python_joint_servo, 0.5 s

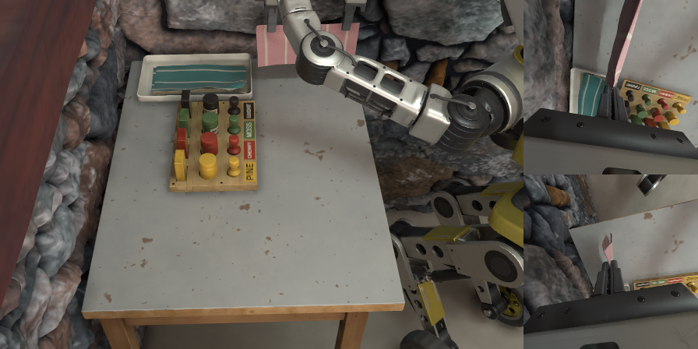R joints 113 -15 -87 47 -74 100 10, 460 120 208, 7 1 -100, -81 59 -5, 2. L joints 105 31 -80 56 88 -109 -101, 568 263 207, 7 1 -100, -81 59 -5, 2. Torso joints 231. Base. Camera -368 1040 1004, 53 -42 -74, -63 -78 0
right.servo_j([1.977, -0.259, -1.523, 0.825, -1.296, 1.751, 0.177])
right.gripper.move(0.002)
left.servo_j([1.833, 0.542, -1.392, 0.971, 1.539, -1.900, -1.761])
left.gripper.move(0.002)
torso.move(0.231)
base.move(0.000, 0.000, 0.000)

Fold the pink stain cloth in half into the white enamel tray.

right.servo_j([1.978, -0.259, -1.523, 0.828, -1.296, 1.751, 0.180])
right.gripper.move(0.001)
left.servo_j([1.831, 0.557, -1.387, 0.990, 1.541, -1.896, -1.755])
left.gripper.move(0.004)
base.move(0.000, 0.000, 0.227)
